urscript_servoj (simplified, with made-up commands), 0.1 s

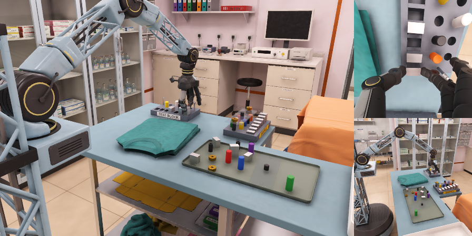R joints 1 54 -8 71 10 53 -13, 897 -72 78, 4 2 -100, 100 3 4, 30, tips 0 -27 176, 30 95 176, 0 26 177, -30 96 176. Torso joints 505. Base. Camera -392 -756 537, 81 47 -34, 50 -86 0
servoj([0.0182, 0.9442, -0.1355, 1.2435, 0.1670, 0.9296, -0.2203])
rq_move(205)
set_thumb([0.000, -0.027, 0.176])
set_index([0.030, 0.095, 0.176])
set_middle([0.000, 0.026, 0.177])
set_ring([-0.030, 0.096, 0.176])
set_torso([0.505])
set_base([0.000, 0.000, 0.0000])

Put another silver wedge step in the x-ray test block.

servoj([0.0185, 0.9453, -0.1357, 1.2438, 0.1669, 0.9285, -0.2205])
rq_move(204)
set_thumb([0.000, -0.028, 0.176])
set_index([0.030, 0.094, 0.176])
set_middle([0.000, 0.028, 0.177])
set_base([0.000, 0.000, 0.0002])
